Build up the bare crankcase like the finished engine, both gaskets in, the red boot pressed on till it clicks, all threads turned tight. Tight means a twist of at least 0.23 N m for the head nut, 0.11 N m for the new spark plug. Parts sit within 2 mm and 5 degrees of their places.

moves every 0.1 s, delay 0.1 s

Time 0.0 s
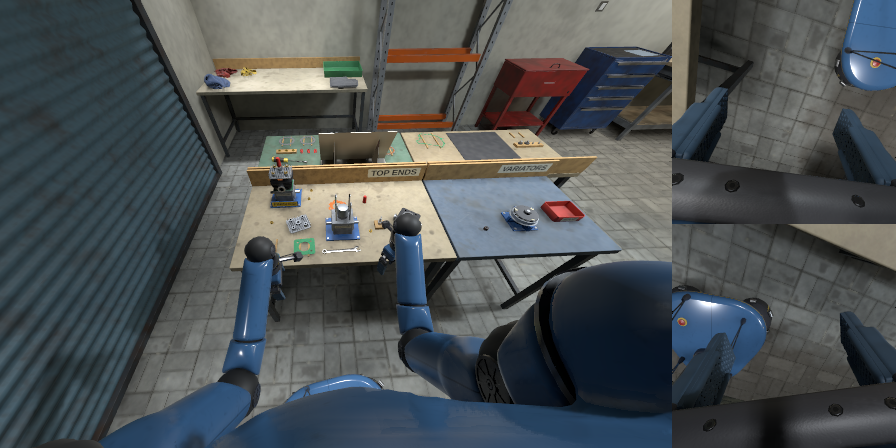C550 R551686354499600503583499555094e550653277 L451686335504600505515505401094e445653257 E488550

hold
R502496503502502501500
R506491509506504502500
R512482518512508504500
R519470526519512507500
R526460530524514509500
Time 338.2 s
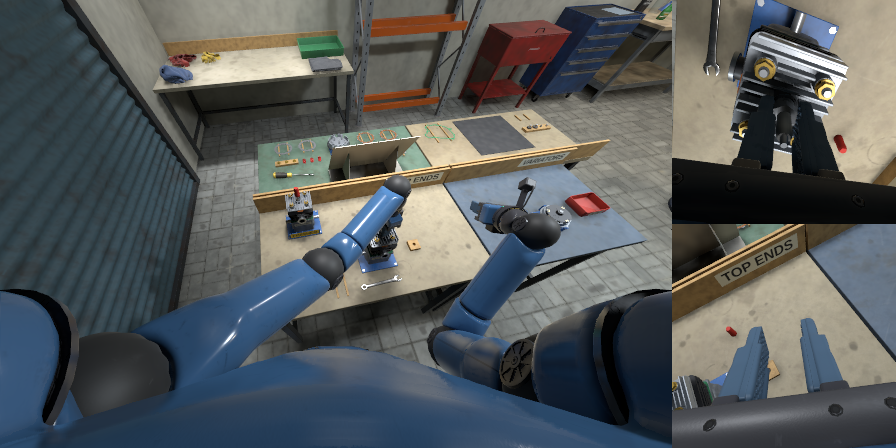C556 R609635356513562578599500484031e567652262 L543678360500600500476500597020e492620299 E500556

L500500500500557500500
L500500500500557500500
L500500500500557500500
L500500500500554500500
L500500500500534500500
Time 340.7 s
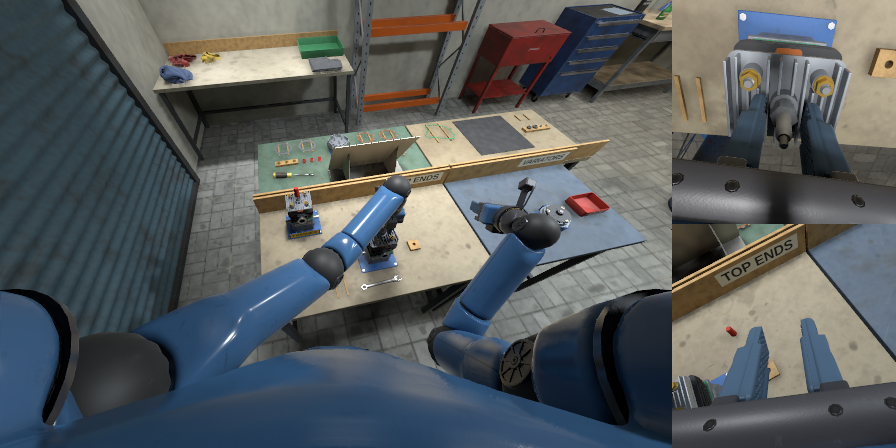C556 R609635356513562578599500484031e567652262 L543678360500600500599500511032e492620299 E500556

hold
R497502503500499500511 L500495499
R493507508500497500500 L500487499
R486516517500494500500 L500478500
R477525528500489500500 L500471500
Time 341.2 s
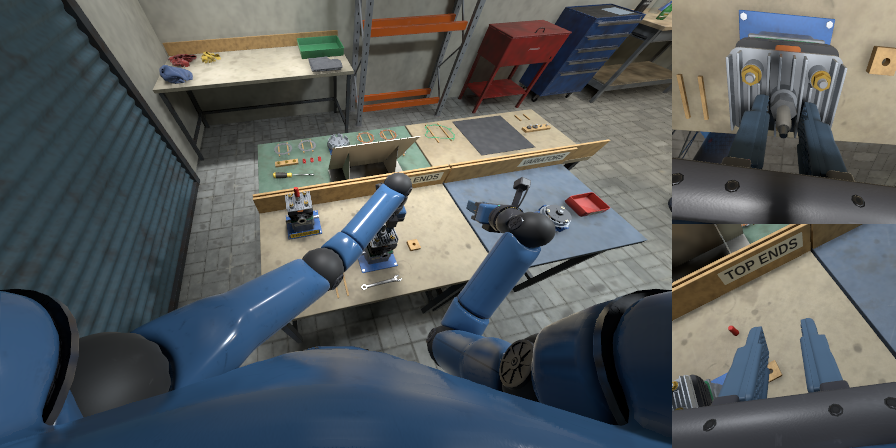C556 R607637359510562578599500487031e566652262 L543674360500600500599500511028e492620299 E500556

R470532535501486500500 L495472504500499500500
R468535539501484500500 L487478512501498499500
R466537540501483500500 L475486521503496499500
R466536540501483500500 L461492528505494499500
R466536540501484500500 L451495533507493499500
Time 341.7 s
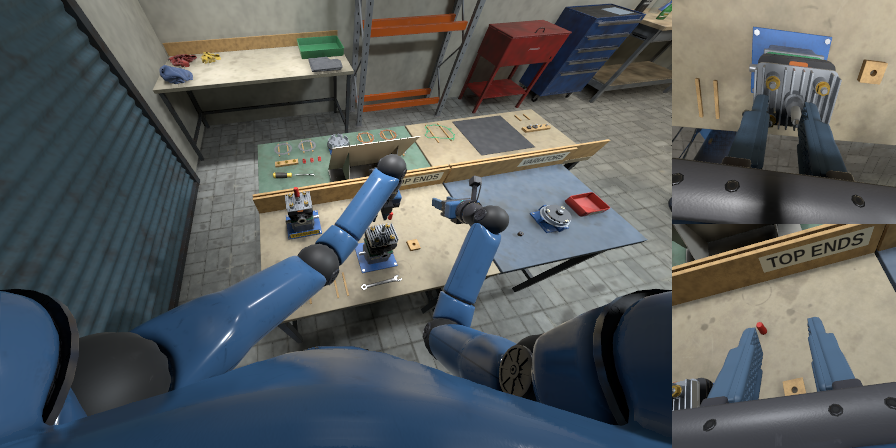C556 R591656379488561578599500516042e564651266 L535662366501600504599498515028e489620301 E500556

R466536540501485500500 L447497532508493499500
R467535538500486500500 L445497529508493500500
R470533536500487500500 L443497527507492500500
R476528530501490500500 L443496524507492501500
R484519521501494500500 L442496521508492501500
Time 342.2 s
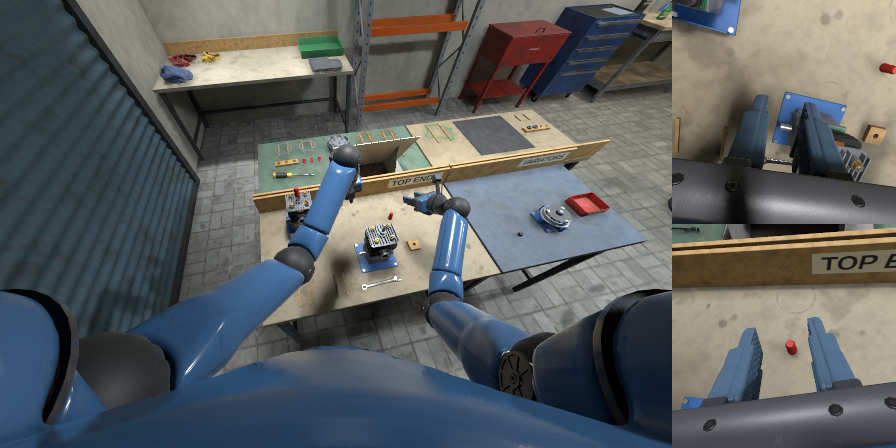C556 R573676400467561572591500541042e566646281 L505660383501598518596494529028e474626303 E500556

R491509511500497500500 L440496517508492501500
R496502503 L439495513507492502500
L438494509507492503500
L438494506507492503500
R501499500 L438493504507492503500
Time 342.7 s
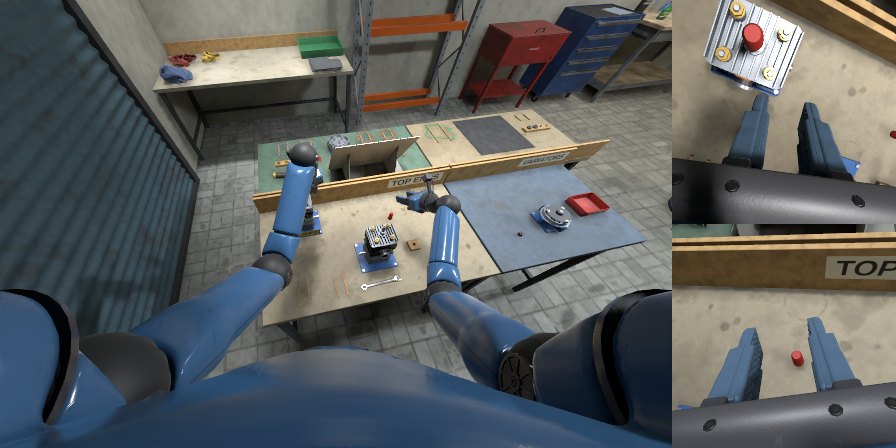C556 R570680404464561571589500545042e567643287 L472658391494595531590492542028e460633302 E500556

L438493501507492504500
L438492497507492504500
L438491493507492504500
L438491489506491505500
L439491486506491505500
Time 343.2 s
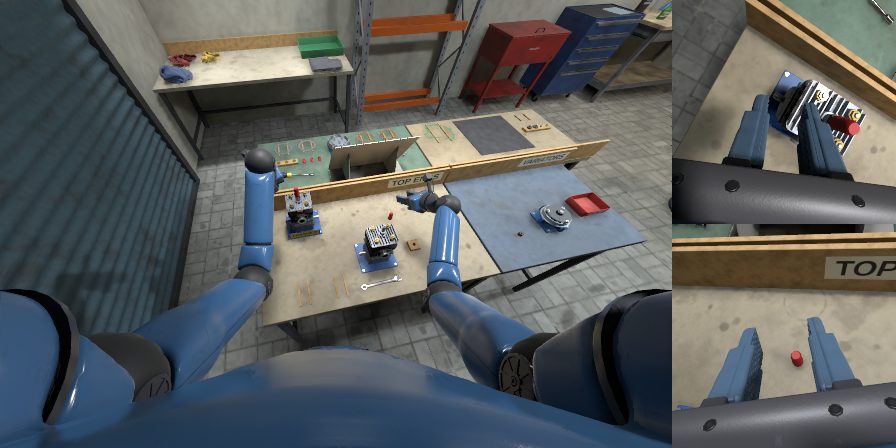C556 R570680404464561571589500545042e567643286 L437654390483589542583491554028e447638295 E500556

L440490483506491505500
L441490479506491506500
L443489475505491506500
L445488472505491507500
L446488469504491507500
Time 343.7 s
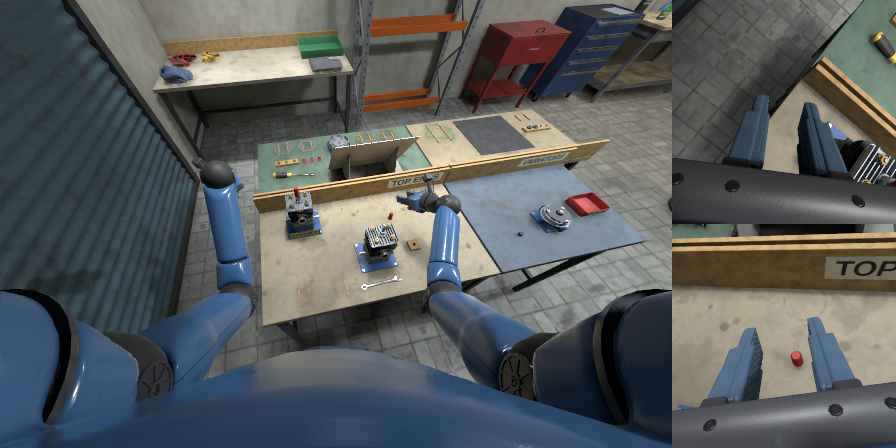C556 R570679404464561571589500545042e567643287 L404648379466582547574492567028e438644287 E500556

L448488465504490507500
L450488462504490507500
L452488460504490507500
L455488457503490508500
L458487454502490508500
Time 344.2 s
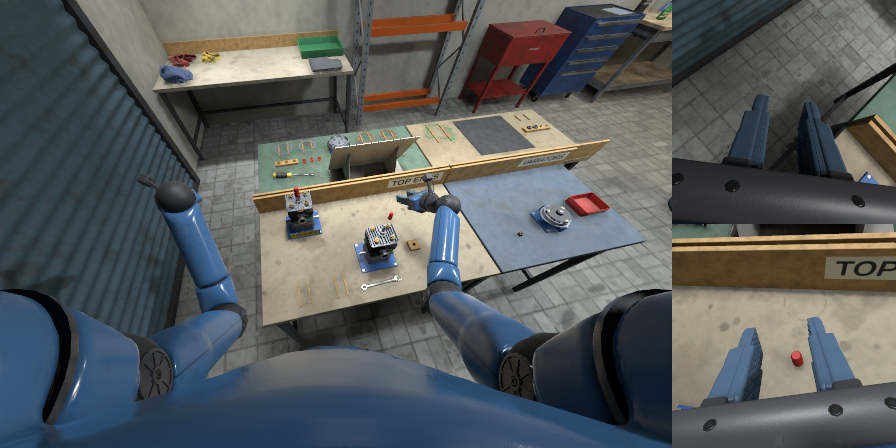C556 R570679404464561571589500545042e567643287 L376641359448572545561495579028e432648276 E500556

L462487453502490508500
L466488453502490508500
L474491460501492506500
L483493472500494504500
L491496484500496503500
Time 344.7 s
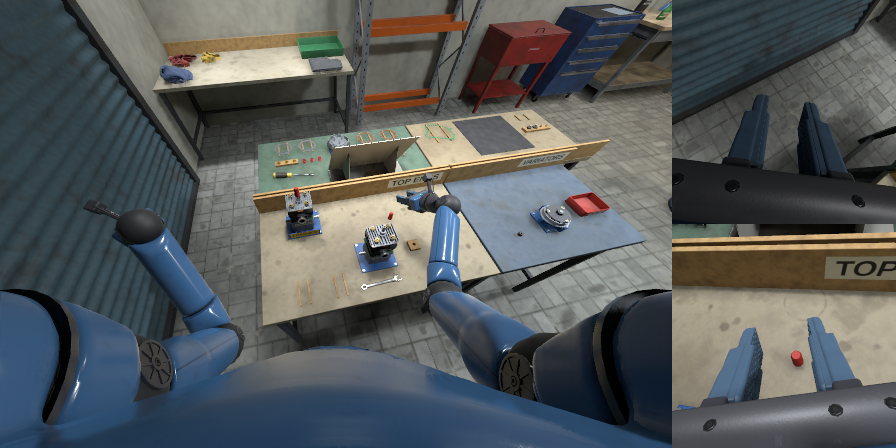C556 R570679405464560571589500545042e567643287 L358635335432563538548499588028e432651264 E500556

L497499494
hold
hold
hold
R500501499 L500502500
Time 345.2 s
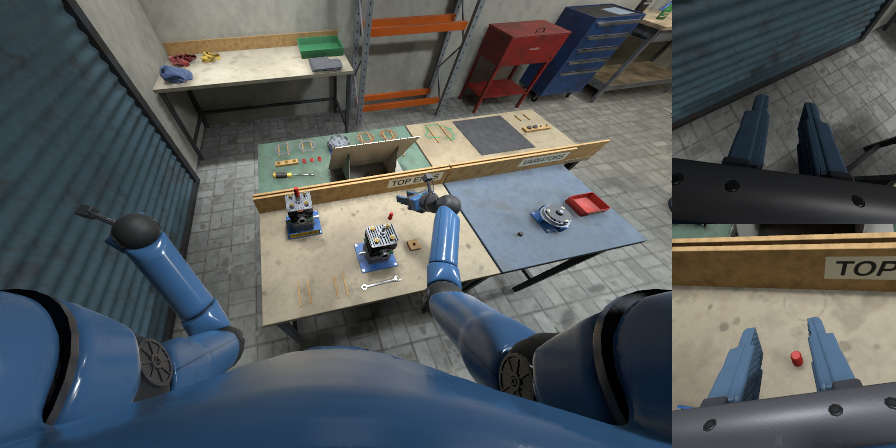C556 R570680404464561571589500545042e567643286 L356635332430562536546500589028e432652262 E500556

R500507499e500508500 L500507500e500508500
R500515500e500517500 L500515500e500516501
R500522500e500521500 L500521500e500521499
R500526501e500520500 L500525501e502521497
R500524500e500520500 L500524500e502521497
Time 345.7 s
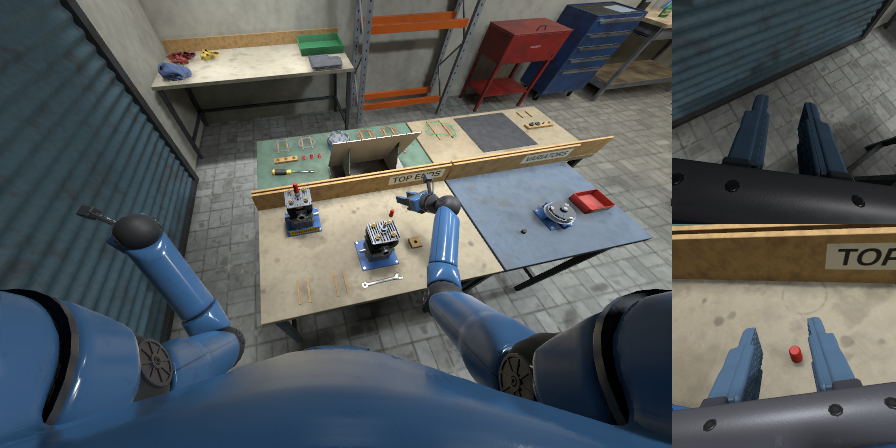C556 R570681404464561571589500545042e567641287 L356636332430562536546500589028e432651262 E500556

R500520500e500520500 L500521500e501520499
R500518499e500520500 L500518499e500520500
R500518499e500520500 L500518499e500520500
R500518500e500520500 L500519500e500520500
R500519500e500520500 L500519500e500520500
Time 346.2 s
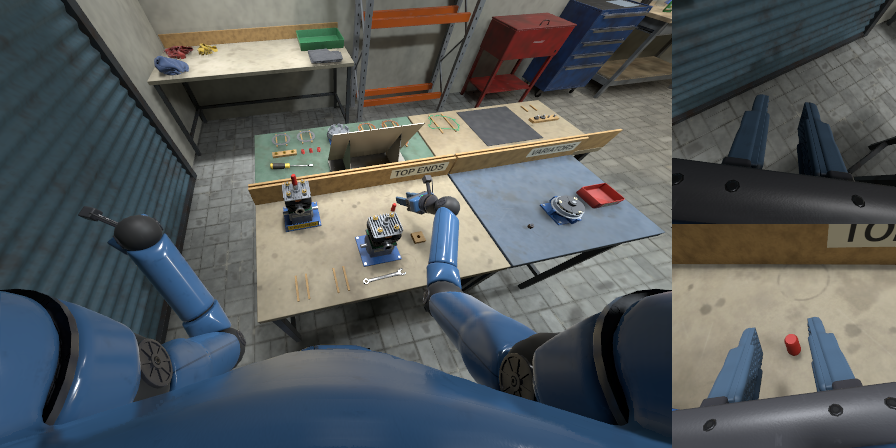C556 R570681404464561571589500545042e567641287 L356636332430562536546500589028e433651262 E500556

R500515500e500520500 L500515500e498519502
R500508500e500515500 L500508500e497514504
hold
hold
hold
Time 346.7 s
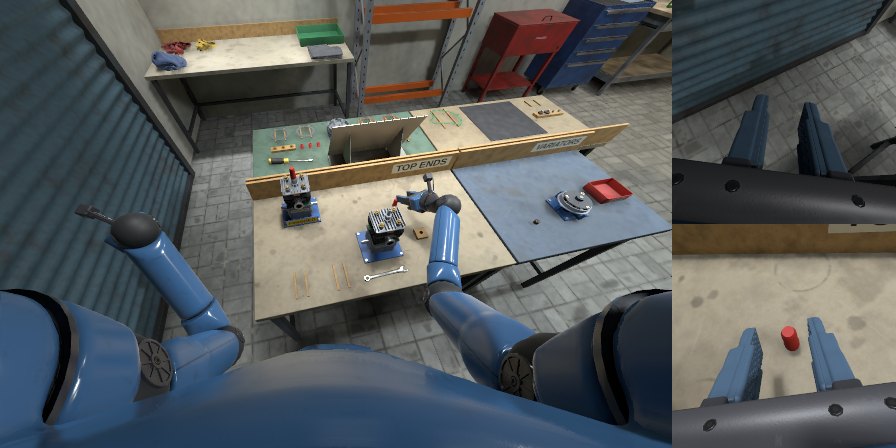C556 R570679404464561571589500545042e567643286 L356634332430562536546500589028e432652263 E500556

hold
R500501500
R500505500
R500509500
R500512500
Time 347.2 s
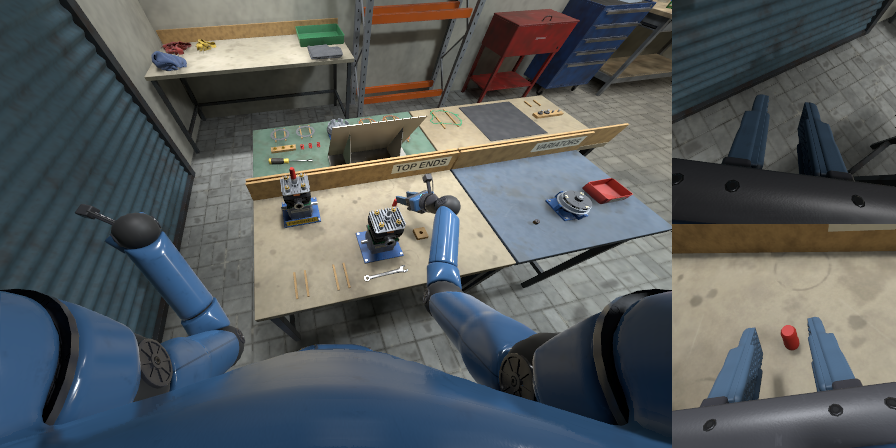C556 R570681404464561571589500545042e567643287 L356635332430562536546500589028e432652263 E500556

R500511500
hold
R500501500
hold
hold
R498505504
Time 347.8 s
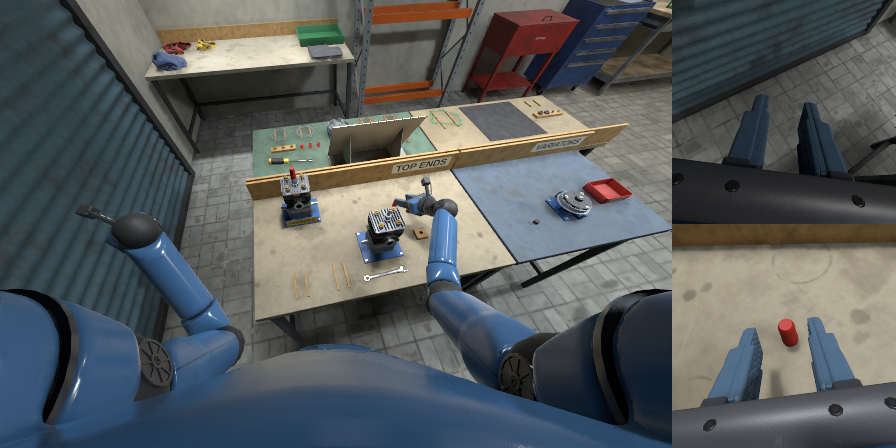C556 R570684405464560571589500545042e567642287 L356635332430562536546500589028e432652263 E500556

R496511508
R495514510501500500500
R495516510
R495517510
R495516510
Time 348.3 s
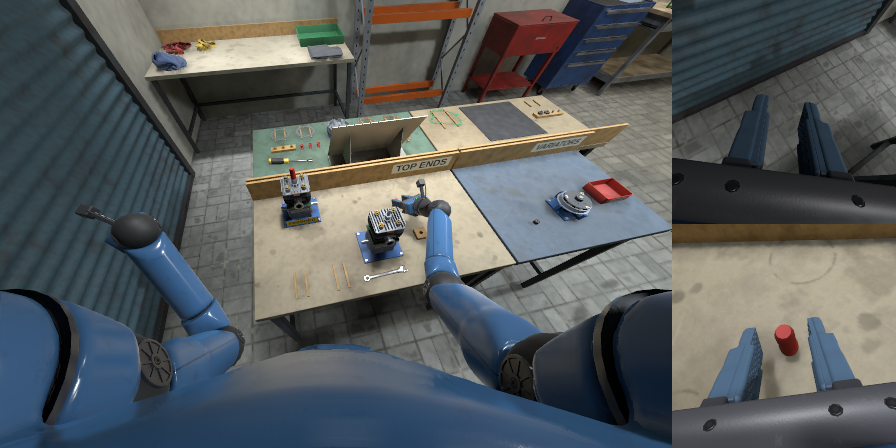C556 R568691409464560572589500545042e567640291 L356635332430562536546500589028e432652263 E500556

R495514509
R496511507
R498506503
hold
R500500499
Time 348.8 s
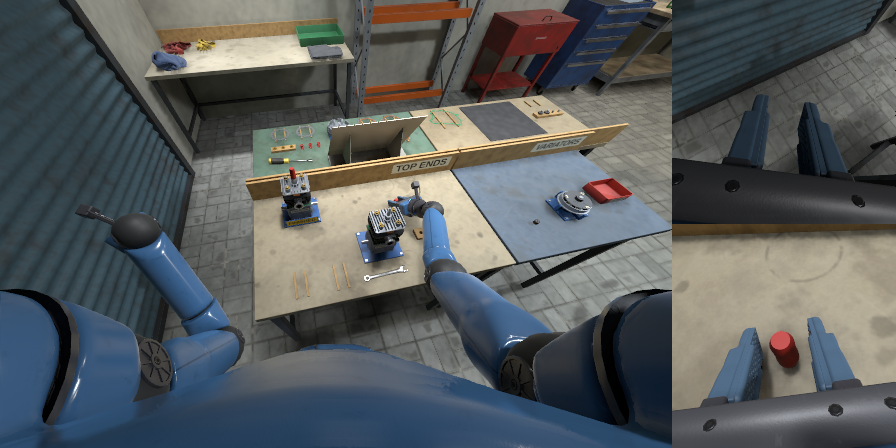C556 R566697413464560572589500545042e568635298 L356635332430562536546500589028e432652263 E500556

hold
R500500500500500500460
R500500500500500500460
R500500500500500500460
R500500500500500500464
